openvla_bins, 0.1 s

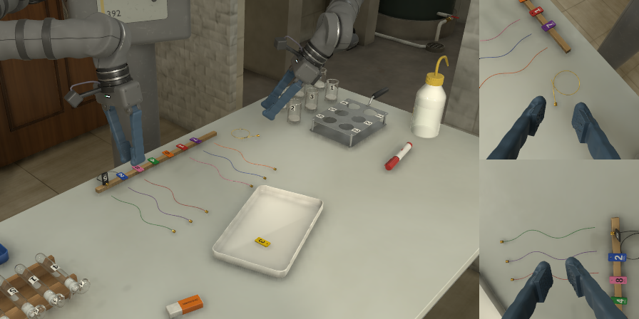R -223 -7 1232, 14 91 40, -74 -18 65, 18. L 76 -129 1499, -59 70 40, -4 -52 85, 35. Camera 753, 2 -85 -52

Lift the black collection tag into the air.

115 128 136 133 125 132 43 128 128 128 128 128 128 72
